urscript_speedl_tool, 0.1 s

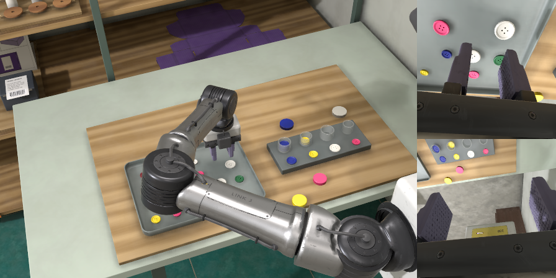R 342 664 1155, 0 100 0, 95 0 32, 94. L -20 1039 984, 0 100 0, 97 0 23, 35. Base. Camera 1949, -4 71 70, 100 5 0

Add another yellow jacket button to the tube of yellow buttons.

speedl(in_tool([0.000, 0.000, 0.000, 0.00, 0.00, 0.00]), a=5) # right
rq_move(0) # right
speedl(in_tool([-0.006, -0.225, 0.001, 0.01, 0.02, -0.06]), a=5) # left
rq_move(161) # left
set_base([0.000, 0.000, 0.00])
